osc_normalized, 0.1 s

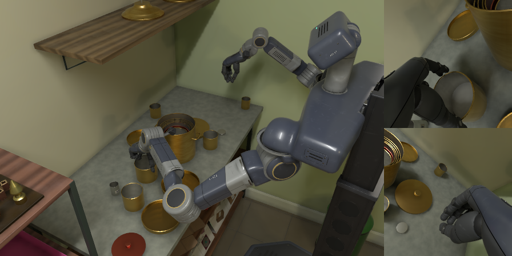R 539 -265 289, 0 0 -100, 97 24 0, 2, tips 15 38 124, 21 56 125, 4 56 125, -13 56 122, -28 58 109. L 628 222 82, 0 0 -100, -97 24 0, 96, tips 15 12 123, 24 -104 125, 6 -106 125, -10 -40 67, -22 -39 60. Base. Camera -154 879 970, 51 -63 -58, -78 -62 -1

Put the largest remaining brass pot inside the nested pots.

[0.000, 0.000, 0.000, 0.000, 0.000, 0.000, 0.95, 0.000, 0.000, 0.000, 0.000, 0.000, 0.000, 0.000, 0.000, 0.000, 0.000, 0.000, 0.000, 0.000, 0.000, 0.000, 0.000, 0.000, 0.000, 0.000, 0.000, 0.000, -0.88, 0.000, 0.012, 0.006, 0.000, -0.019, 0.013, 0.000, -0.044, 0.006, 0.000, 0.001, -0.006, 0.000, 0.000, 0.000, 0.000, 0.000, 0.000]
